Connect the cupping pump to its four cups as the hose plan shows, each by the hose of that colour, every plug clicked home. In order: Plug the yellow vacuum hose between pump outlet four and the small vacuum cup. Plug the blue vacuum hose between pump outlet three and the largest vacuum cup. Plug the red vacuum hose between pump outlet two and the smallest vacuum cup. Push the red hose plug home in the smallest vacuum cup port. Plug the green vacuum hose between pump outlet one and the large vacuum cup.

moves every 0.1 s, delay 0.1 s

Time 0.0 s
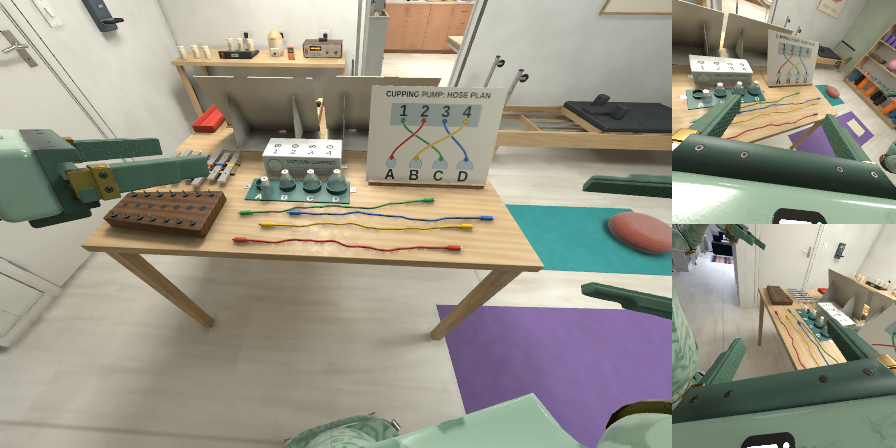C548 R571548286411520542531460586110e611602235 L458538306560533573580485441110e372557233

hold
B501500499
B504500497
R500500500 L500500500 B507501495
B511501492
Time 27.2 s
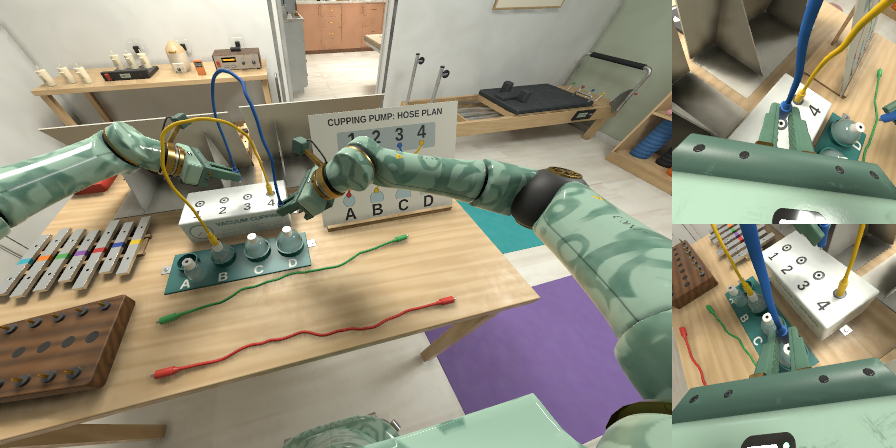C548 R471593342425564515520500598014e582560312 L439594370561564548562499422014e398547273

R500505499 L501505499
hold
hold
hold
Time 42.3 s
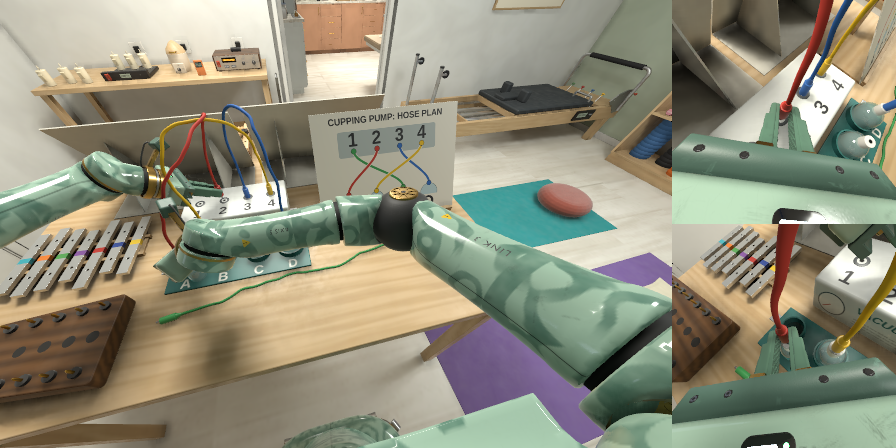C548 R418606318431563535545499589014e528564304 L424604364557562554569500427013e390552265

R500506500 L500506500
R500507499499500499500 L500507499499499501500
R500510499 L500511499
R500513499499500498500 L500514500499500502500
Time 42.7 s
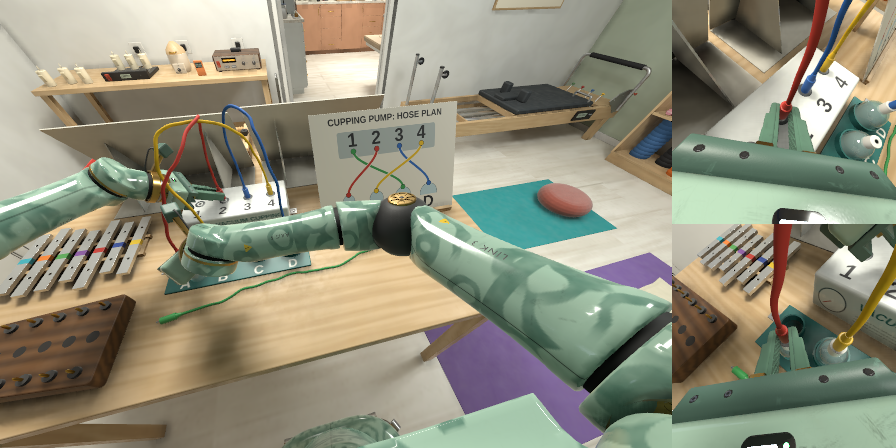C548 R417608319431563535545500589014e527566304 L424606365556563554569500428013e390553265

R500516499 L500516500498501502500
R500516499 L500516500
R501512499497499497500
hold
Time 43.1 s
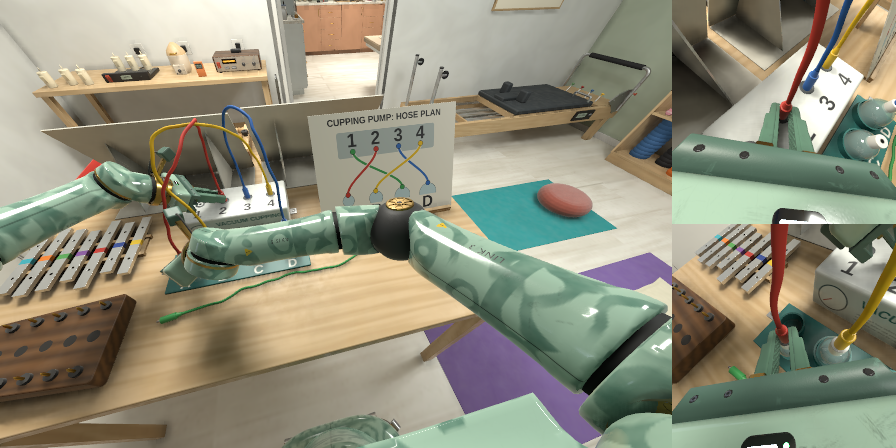C548 R417610320430562536545499589014e527567304 L424608365556563554569501428014e391554267

hold
R500506499498500498500 L500504500498500501500
R501501500499500499500 L501498500499500500500
R501500500 L501497500
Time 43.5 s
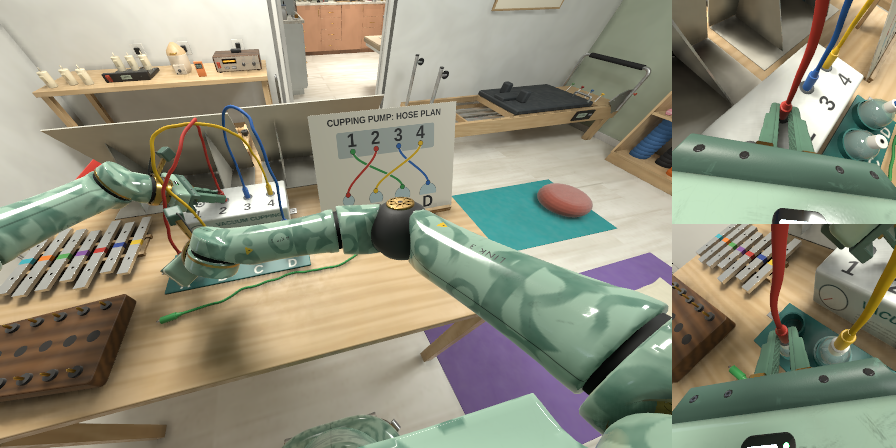C548 R417610319431563535545499590014e527567304 L424608365556563554569500428013e391554266

hold
R501500499500500500500
hold
hold
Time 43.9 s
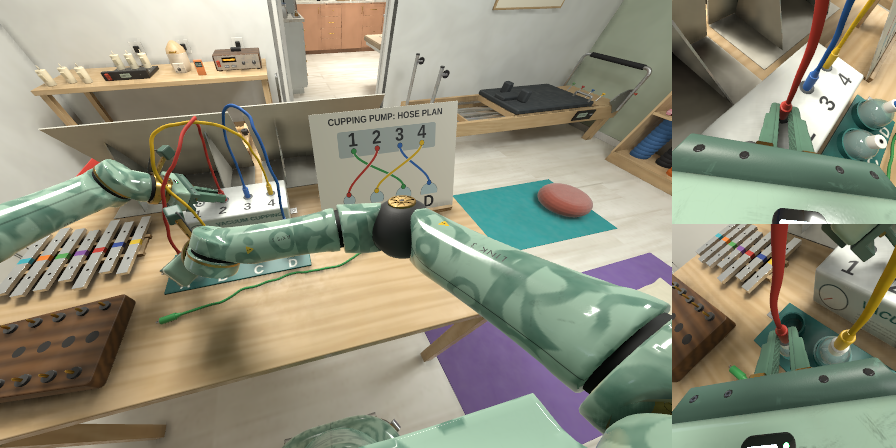C548 R418610319431563535544500590014e528566303 L425608364556564553569500428013e391553265

R500500499500500500519 L501496500501500499519
hold
L500498499
hold
R502499499e501496502 L499500498
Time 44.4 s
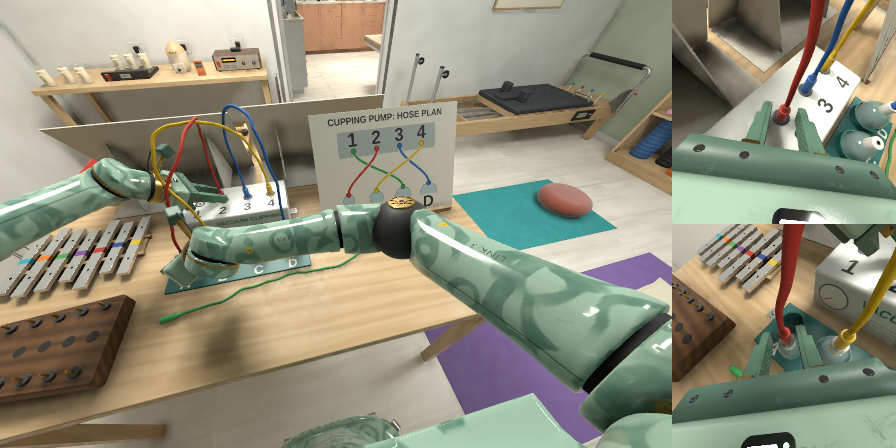C548 R417610319431563535544500590033e528567303 L425607365557563554569500428032e391553265

R513498496 L493493492
R526496492499500499500 L486485484500500501500
R537496491499499496500 L481478477499501503500
R543496492500497492500 L479473473497501505500
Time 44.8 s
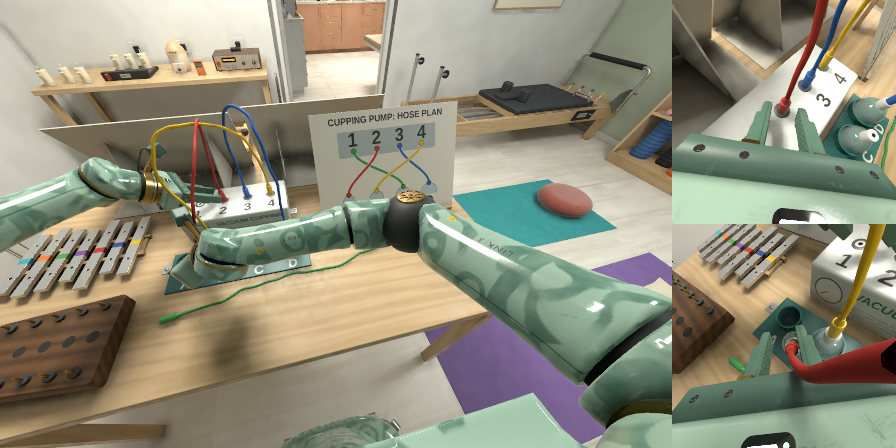C548 R425609317431564534544500590033e536564308 L420603360556563554569501428032e384549259

R541497495500495488500 L480474472494502510500
R535497497499493484500 L484477472492502514500
R532497498499493482500 L485480473491502515500
R531497498499493482500 L486481474490502516500
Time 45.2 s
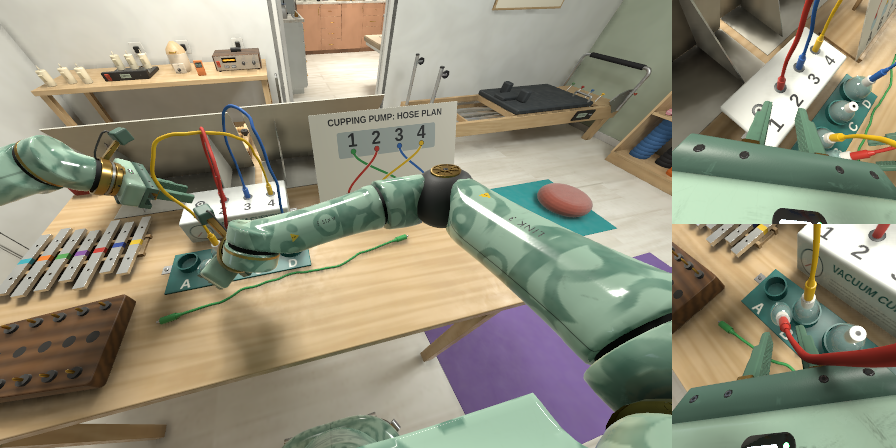C548 R442607315442576529536492593033e544554313 L412592348545576547567506426032e378535251

R531496499499493482500 L488481473490502516500e500467493
R532496500499493482500 L489482472490503516500
R531496500499493482500 L490483471490503516500
R531497500500493482500 L491484471490502516500
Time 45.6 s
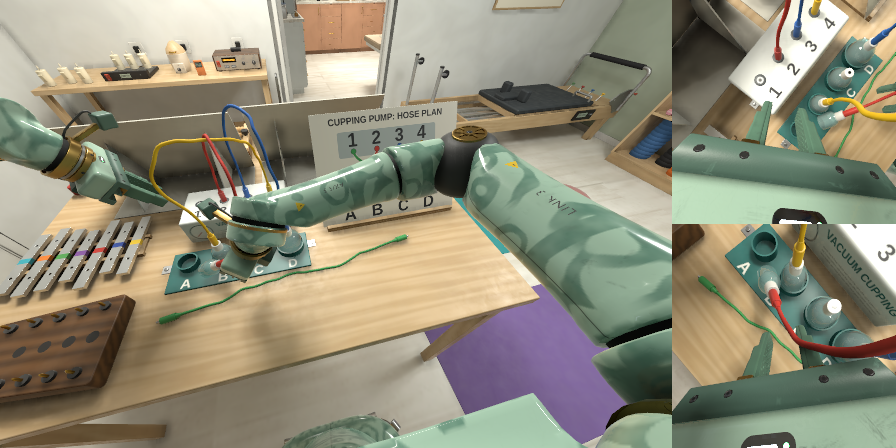C548 R455606314461589523523485596033e547542315 L407584336527590534562510422032e378522247

R531497501500493482500 L492484470491502516500
R531496502499493483500 L493485469491502516500
R530496503499493483500 L493486468490502517500e504481494
R530497503499493482500 L495486469490502517500e504484495
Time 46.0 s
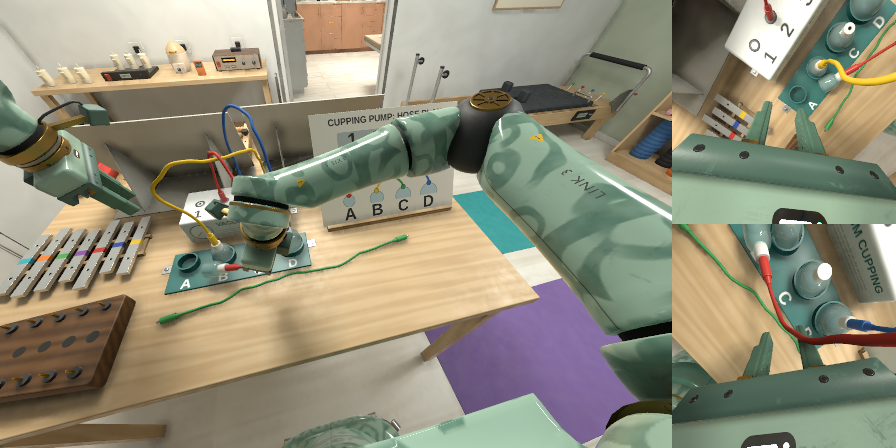C548 R469605315482597520508482598033e548533315 L403577323505598521557514419032e379513243

R530498504499493482500 L496487468490502516500e503488495
R530499504500493482500 L496489467490502516500e504488496
R530499506500493482500 L497489467490502516500e504489497
R529498507499493482500 L499489466490502517500e505488498
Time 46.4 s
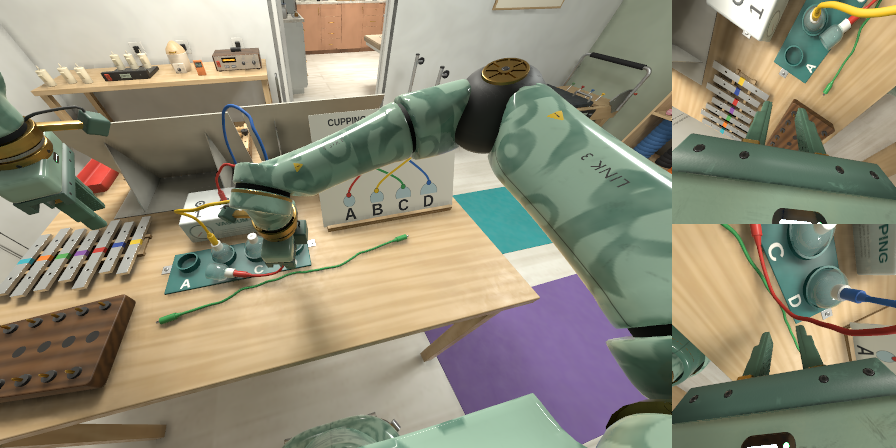C548 R482604317506598518492482598033e546525313 L401572309482598508550516415032e380508240

R529499507499493482500 L500491466490502517500e505490500
R529500508500493483500 L501492466490502516500e505491501
R529501509500493483500 L503493466491502516500e506491503
R528501510500494482500 L505495465491502516500e507492505
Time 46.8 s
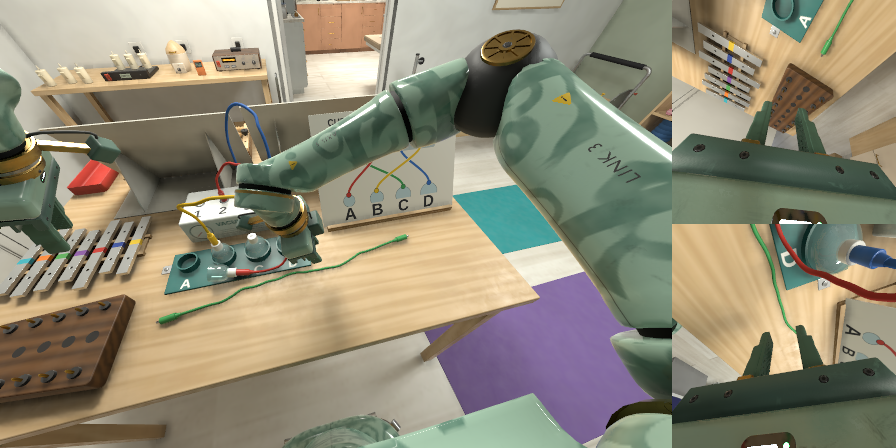C548 R494604320529594519478487597033e543521312 L401568295459591496543515411032e382505239

R528502511500494482500 L508499465491502516500e510492510
R528503512499493483500 L511506469491501515500e514492517
R531503515499493484500 L516521483493501511500e516503530
R535504516500494485500 L519535500496500506500
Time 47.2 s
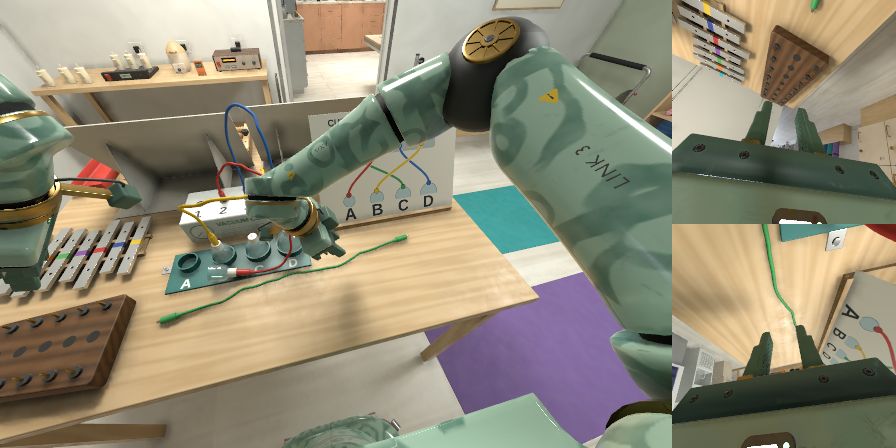C548 R507606326551583523465496594033e539519310 L405570281440579487537514408032e387503247

R540506520500496490500 L516544511498500503500
R544507523500498496500e530503509 L512547515
R545507524e543510512 L509548515
R545507523e545512510 L506549513
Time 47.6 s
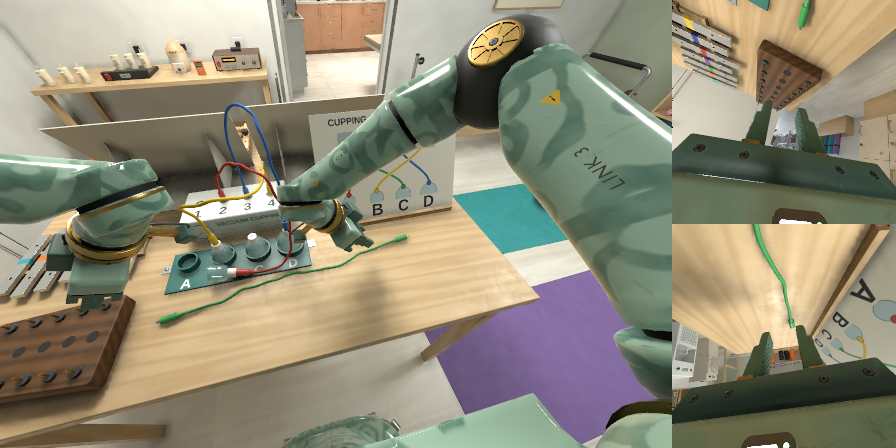C548 R525609336559577525460500592033e551521313 L412590286436575485537512408032e392516263

R544508523e544514507 L504550509
R541509521e538513504 L503548506
R533514516 L502542503
R522516511 L500532502
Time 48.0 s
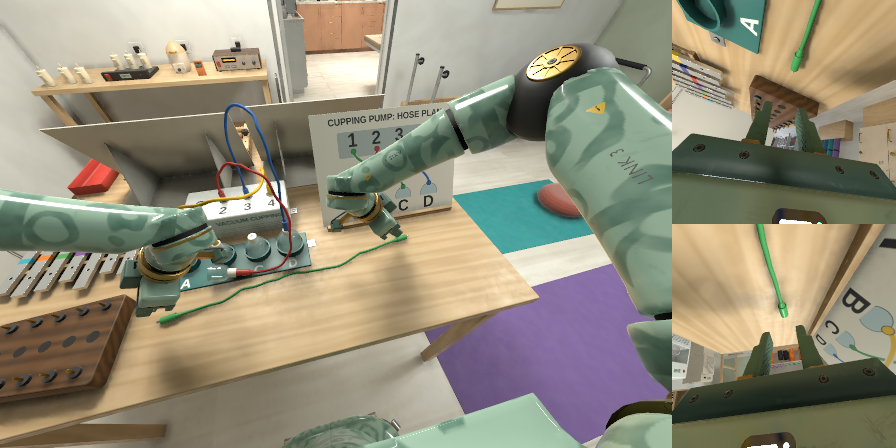C548 R544613346559577525461500592033e567526315 L413611289436576485537512408032e395531270

R511510505 L499517500
L500505500
hold
hold
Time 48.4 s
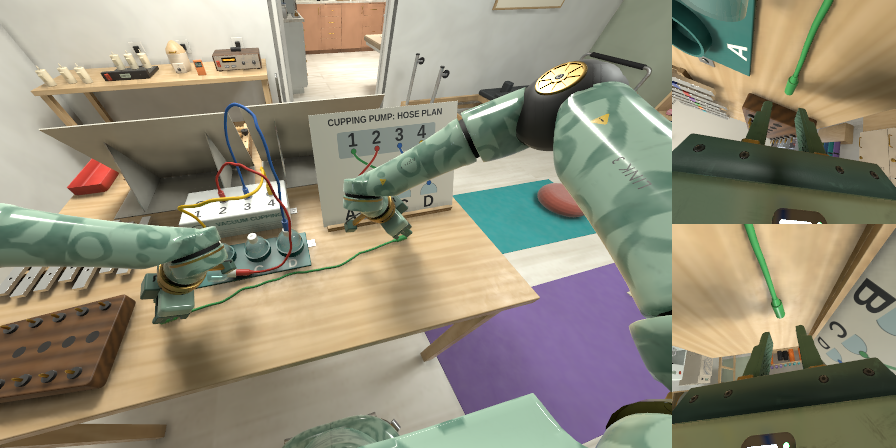C548 R548616348559576525461500592033e568528316 L413618290436576485536512408032e395534271

L510500496501502500500
L522500495503504500500
L532497504506507500500
L538494515508510501500
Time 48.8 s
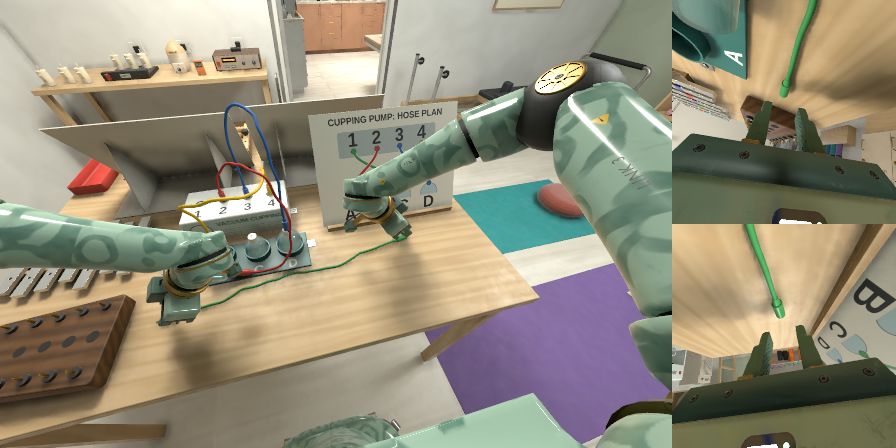C548 R548616348559576526461500592033e568528316 L420618289436576491532516407032e400534275

L540494523509511501500
L539495529510512501500e533501518
L536497532509512501500
L533499533508511500500
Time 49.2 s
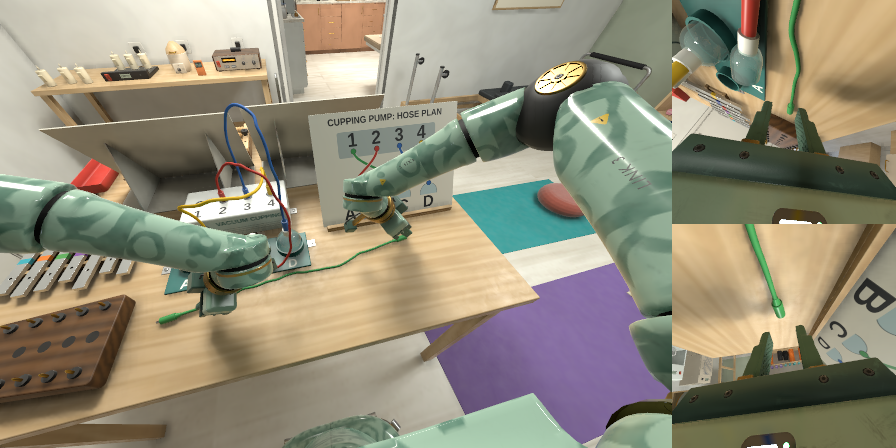C548 R548616348559576525461500592033e568528316 L437615300435575513515529406032e415534283

L527502529506508500500
L521503523504504500500
L511502513502502500500
hold
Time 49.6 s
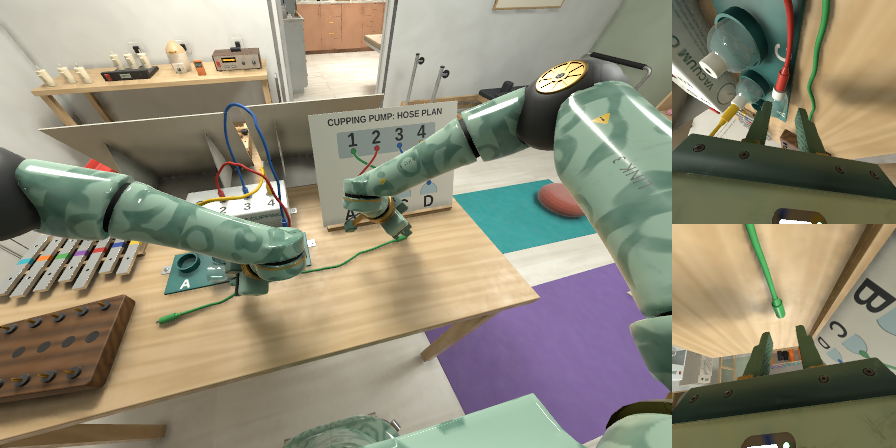C548 R548616348559576526461500592033e568528316 L448616312436573524506537407032e424535286

hold
hold
hold
hold
L496506504498500499491
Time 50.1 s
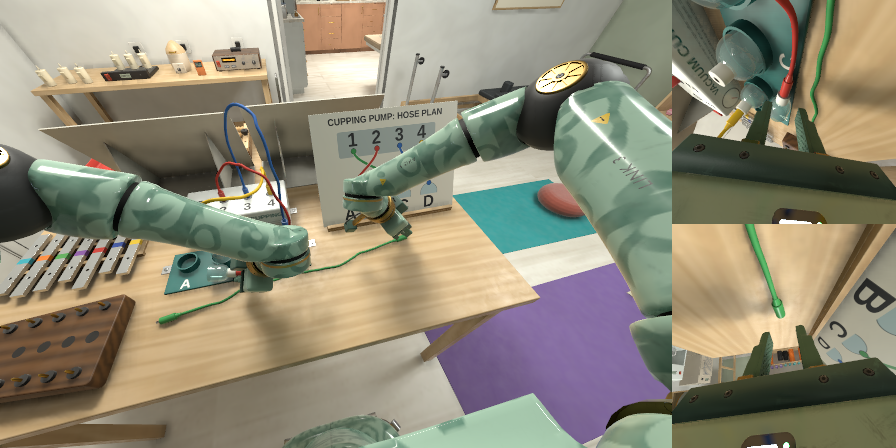C548 R548616348559576526461500592033e568528316 L448616313437573525506537407032e424535286

L493513508496499498500
L494516507495499498500
L496515505495500498500
L498512504
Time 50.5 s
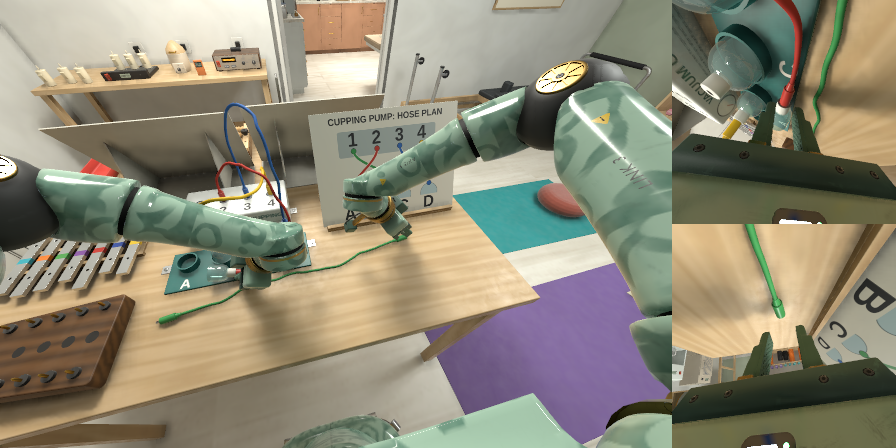C548 R548616348559576525461500592033e568528316 L445622315438576520507531405023e422540286

L498509503
L499506501
L500503500500500500500
L500501500
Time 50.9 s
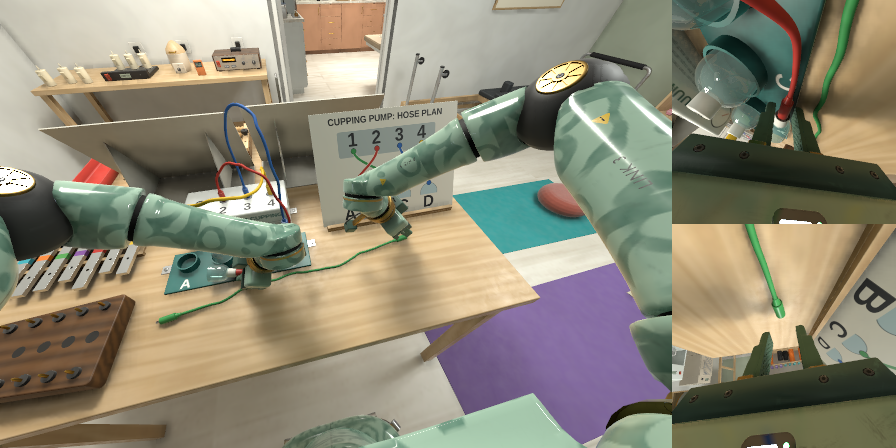C548 R548616348559576526461500592033e568528316 L445626317439577519507529405023e423542286

hold
hold
L500499500500500500477
hold
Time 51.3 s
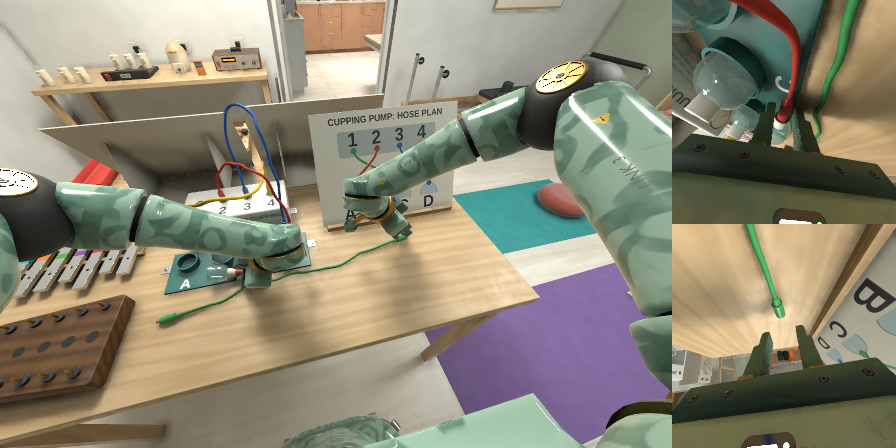C548 R548616348559576526461500592033e568528316 L445626317439577519507529405014e423542286

hold
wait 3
L502490493
L504480487
L505471482500500497500e489481496
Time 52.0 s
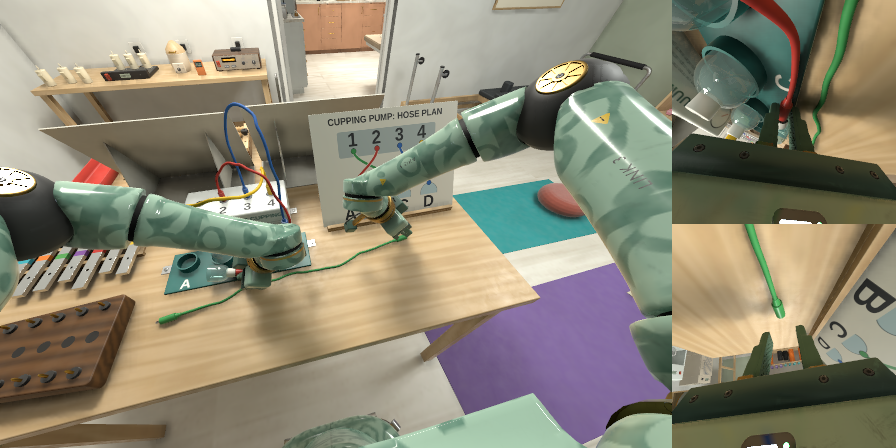C548 R548616348559576525461500592033e568528316 L445623315439577519507529405014e422539285

L506467480501500494500e481480492
L505469482501500490500
L504473484501500486500
L502476485501500484500
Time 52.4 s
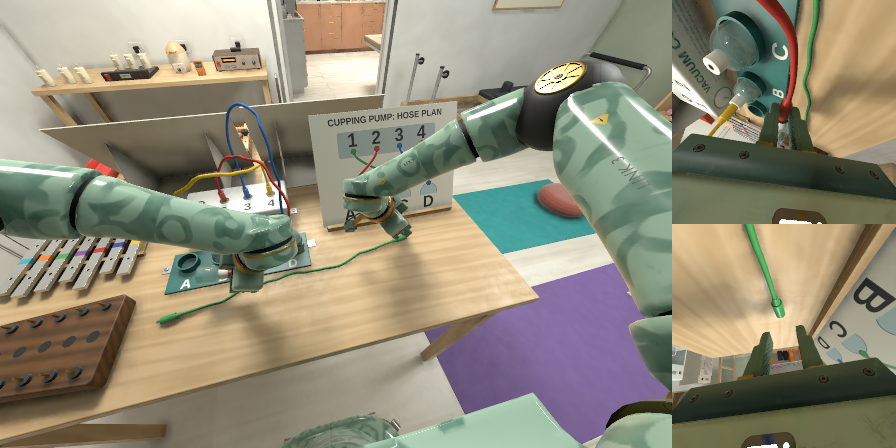C548 R548617348559576526461500592033e568528316 L448610308449583520511530405014e410532280

L501477487502500484500
L500477487502500484500
L499477487502500484500
L498478488502500484500
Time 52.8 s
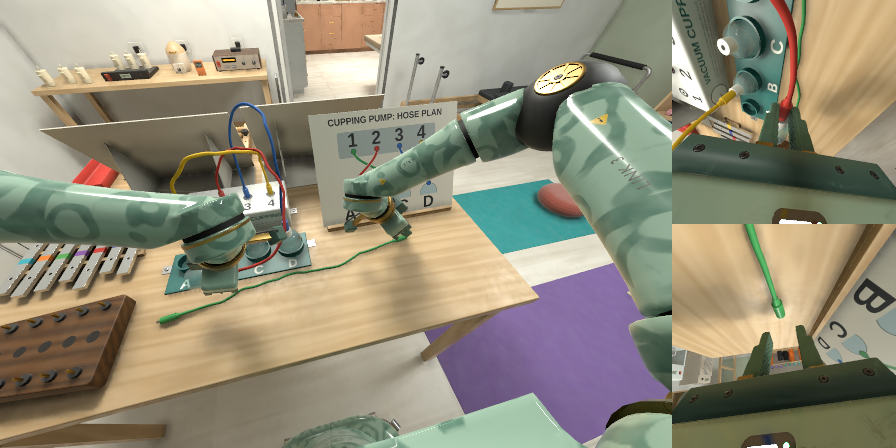C548 R548617348559576526461500592033e568528316 L448600302471593523518529406014e394530269

L497478488501500484500
L495478489501500484500
L494478490502500484500
L492478491502501484500
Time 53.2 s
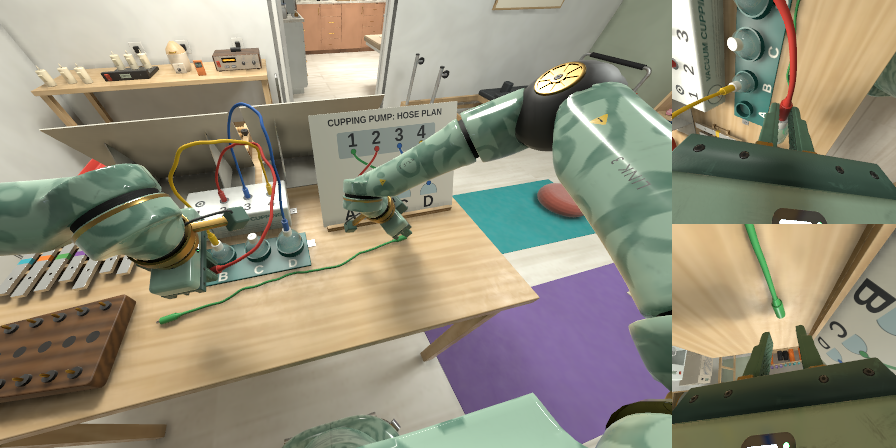C548 R548617348559576525461500592033e568528316 L446590297495596526525526407014e381533254

L489479492501501484500
L486480494501500483500
L483481497502500483500
L481484500502500484500
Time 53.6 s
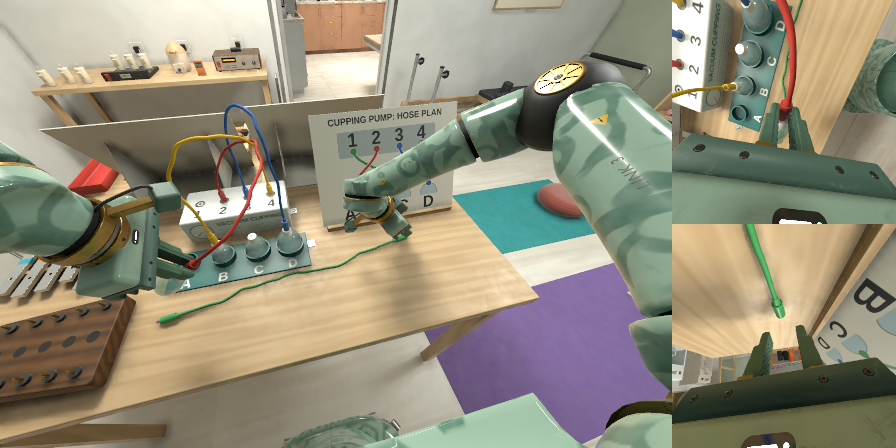C548 R548617348559576526461500592033e568528316 L441581294519594528531522407014e371536234

L479486502502500484500
L478490506502500484500
L477493509502500484500
L477497511503500484500
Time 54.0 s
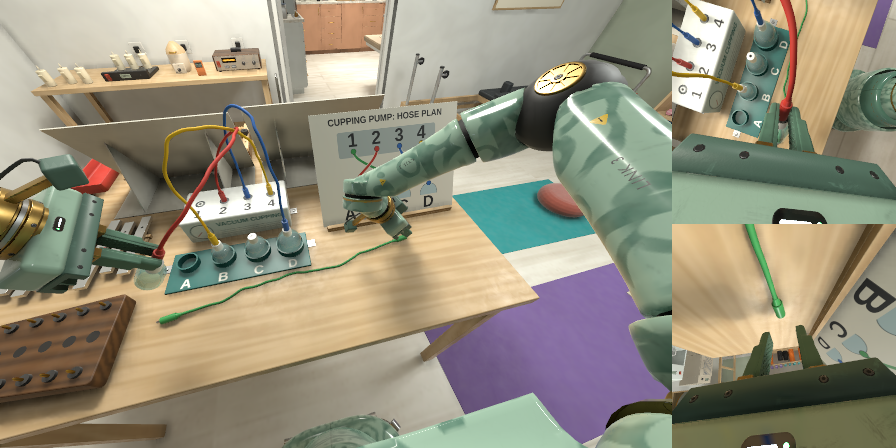C548 R548617348559576526461500592033e568528316 L432576296542585531535516408014e368539219

L478500513503500484500
L480502514502500484500
L481504516502500484500
L483507516502500484500
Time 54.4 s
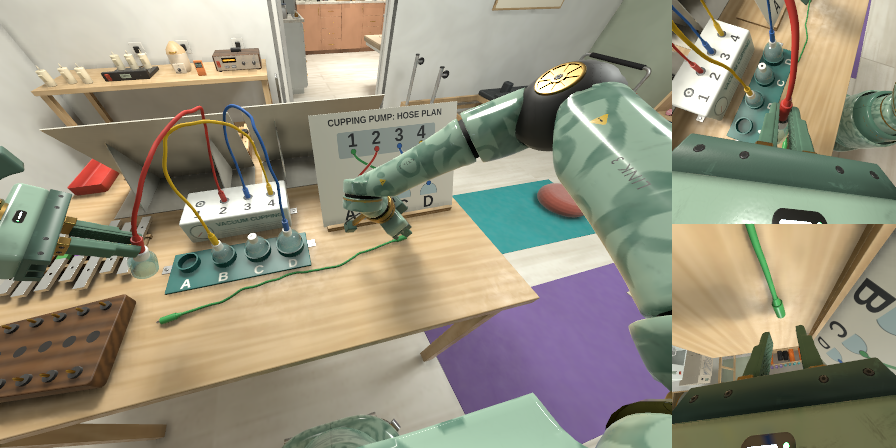C548 R548617348559576526461500592033e568528316 L423577302562571533538510408014e367542214

L484509517502500484500
L485511518502500485500
L486513519502500485500
L486520523502500488500
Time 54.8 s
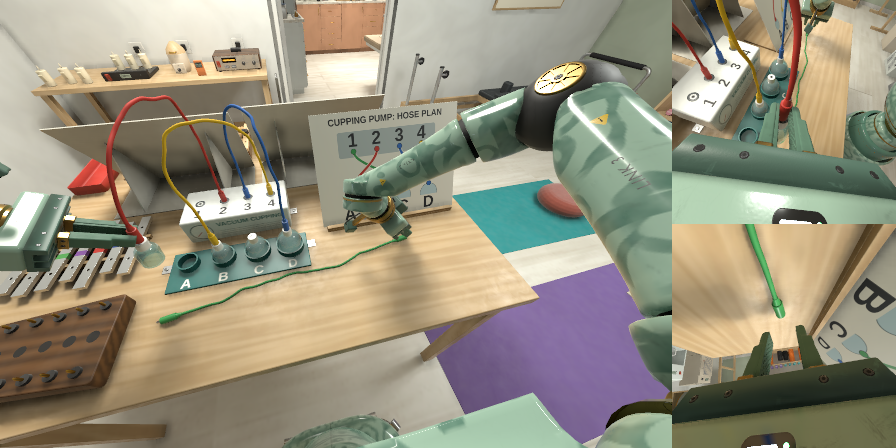C548 R548617348559576526461500592033e568528316 L415581310577553535540503408014e368547220

L486527527502500492500
L489532526
L493535521
L497532513
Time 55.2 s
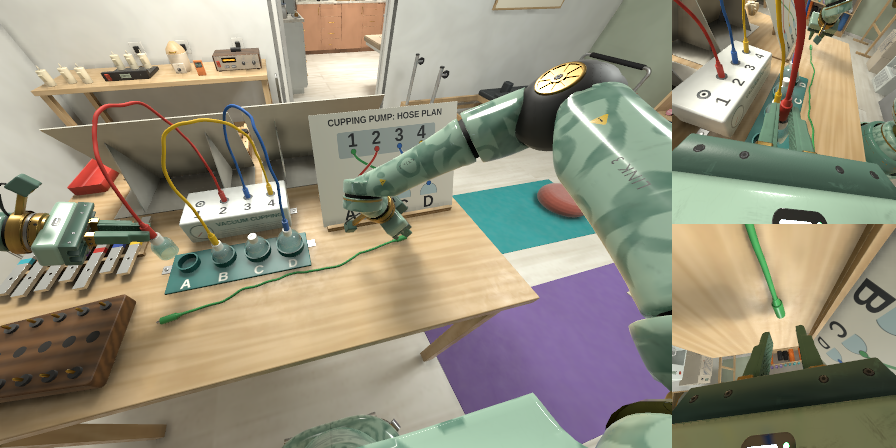C548 R548617348559576526461500592033e568528316 L410594321583543536539500408014e372555232

L500527507
L501518502e503504507
L500510500
hold
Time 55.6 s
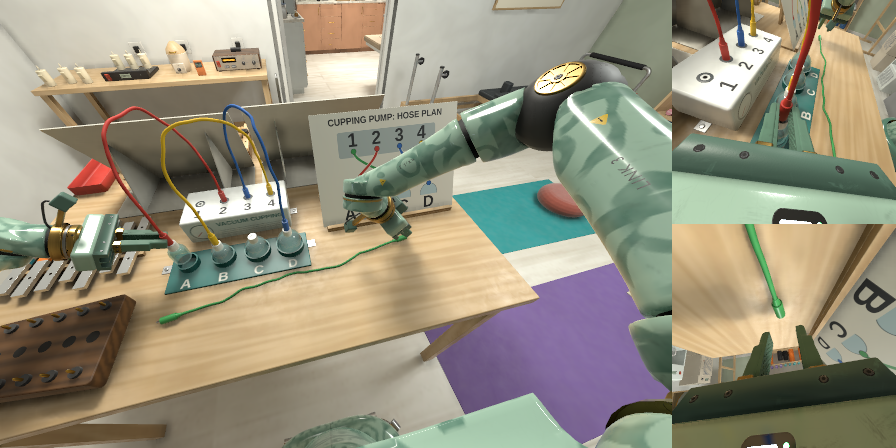C548 R548617348559576526461500592033e568528316 L409604324582544536540500408014e373558236

hold
hold
hold
hold
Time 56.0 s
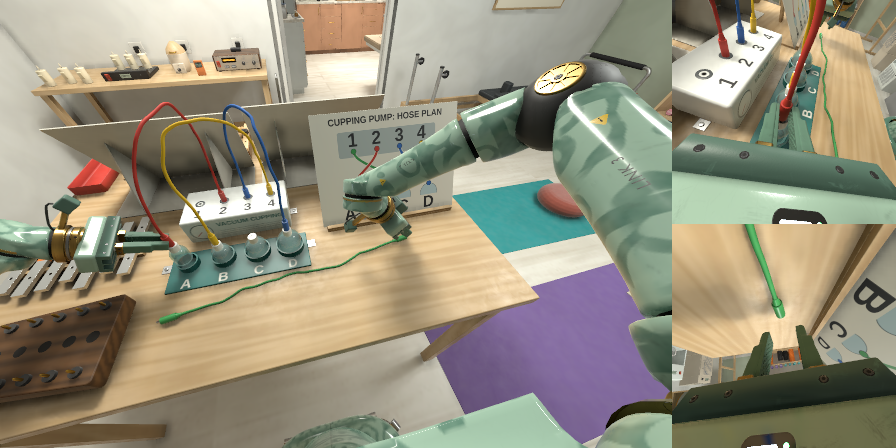C548 R548617348559576526461500592033e568528316 L409605324582544536540501408014e373558236

hold
hold
L502501500
L503502500
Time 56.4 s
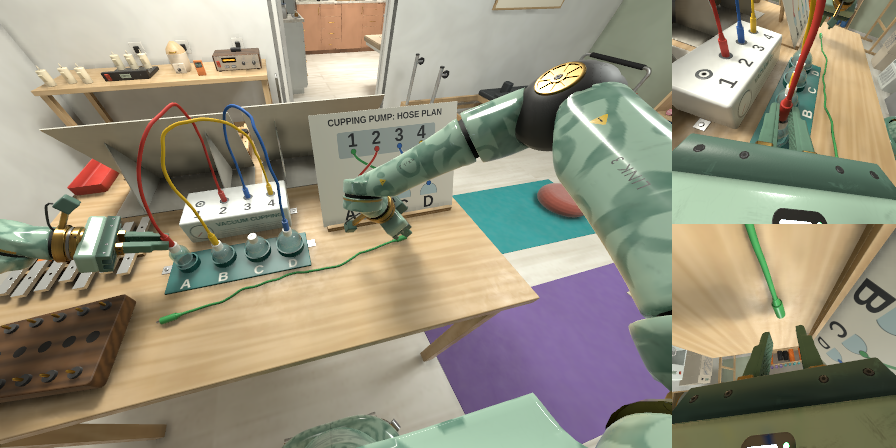C548 R548617348559576526461500592033e568528316 L409605324582544536540501408014e373558236

L503503500
L501504499
L500505499
L500505499
